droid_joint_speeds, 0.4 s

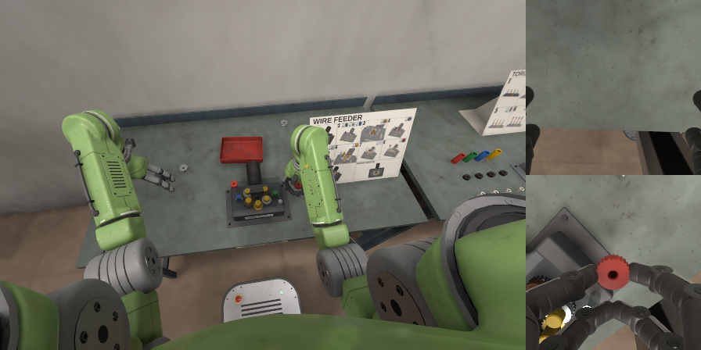R joints -3 -28 70 73 117 152 -108, 433 -176 148, 0 0 -100, -66 -75 0, 19, tips 18 -17 145, 18 18 146, -18 4 146, -18 -5 145. L joints 16 -23 96 39 120 148 -167, 468 312 221, 0 0 -100, 0 -100 0, 126, tips 18 74 147, 18 -74 147, -18 -74 147, -18 74 147. Torso joints 821. Base. Head -8 58. Camera 102 -8 803, 52 -8 -85, -14 -99 0

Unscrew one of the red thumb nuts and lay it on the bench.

[0.04, 0.06, -0.08, -0.02, 0.06, -0.08, 0.37, 0.97, 0.000, 0.000, 0.000, 0.000, 0.000, 0.000, 0.000, 0.000, 0.000, 0.000, 0.000, 0.000, 0.00, 0.01, -0.04, 0.02, 0.02, -0.02, 0.02, 0.00, 0.000, 0.000, 0.000, 0.000, 0.000, 0.000, 0.000, 0.000, 0.000, 0.000, 0.000, 0.000, 0.009, 0.000, 0.000, 0.000, 0.00, 0.00]
